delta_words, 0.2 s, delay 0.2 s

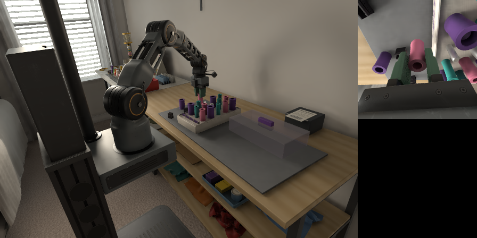R 89 397 1141, 1 100 0, 61 0 -79, 28. Base. Camera 510, -4 43 90, 100 8 0

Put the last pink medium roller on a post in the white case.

R right 21 up 48 near 61 tipnear 1 close 6 B500500500
